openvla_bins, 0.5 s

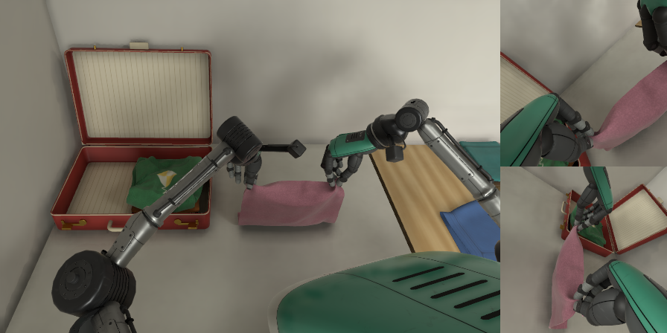R 198 31 878, -4 75 66, -94 -25 23, 0, tips 17 42 124, 22 56 126, 4 54 125, -13 47 122, -28 49 109. L 1 33 865, -3 75 66, -10 65 -75, 0, tips 14 -39 125, 22 -52 126, 6 -50 125, -13 -47 122, -28 -49 109. Base. Camera 769, 4 -76 -65

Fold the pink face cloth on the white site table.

129 173 115 128 128 128 0 128 128 128 128 128 128 128 128 128 128 128 128 128 128 128 129 173 115 128 127 128 0 128 128 128 128 128 128 128 128 128 128 128 128 128 128 128 128 128 128
